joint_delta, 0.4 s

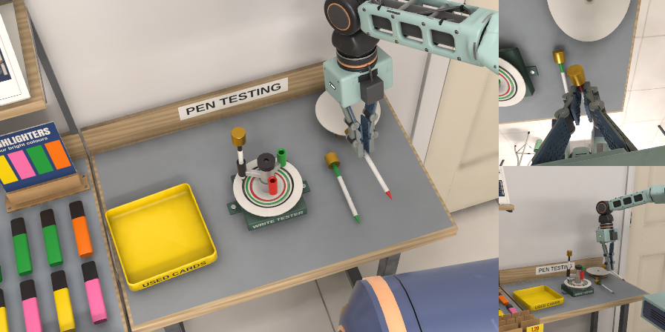R joints 33 59 59 81 -48 82 17, 550 -4 98, -22 -5 -97, 24 -97 0, 7. Torso joints 310. Base. Camera -150 302 1159, 55 -8 -83, -23 -97 -6

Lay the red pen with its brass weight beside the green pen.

R428609440346515578527493
